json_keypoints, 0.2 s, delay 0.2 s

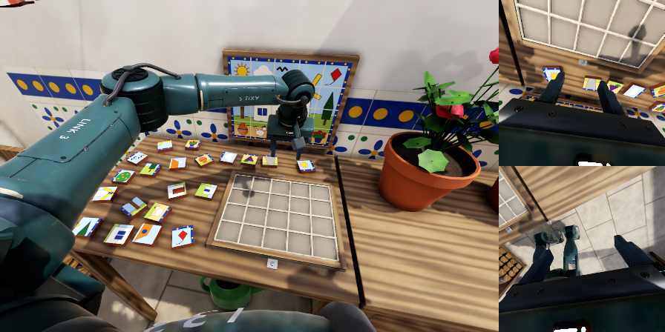R 303 -286 1081, 0 0 -100, 0 -100 0, 110. L 595 113 919, 21 4 -98, -21 98 0, 61. Base. Head 22 41. Camera 107 31 1296, 70 28 -66, 37 -93 0
{"right": {"points": [302.6, -285.8, 1201.3, 302.8, -220.7, 1081.3, 302.7, -350.7, 1081.3]}, "left": {"points": [569.9, 108.2, 1036.0, 586.2, 152.8, 918.7, 603.1, 74.0, 918.7]}, "base": [0.0, 0.0, 0.000], "head": [0.381, 0.722]}

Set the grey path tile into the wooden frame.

{"right": {"points": [302.6, -285.9, 1201.2, 302.8, -220.9, 1081.3, 302.6, -350.9, 1081.2]}, "left": {"points": [623.1, 159.2, 971.2, 646.9, 209.1, 857.3, 671.2, 132.3, 857.2]}, "base": [-0.2, 0.1, 0.000]}
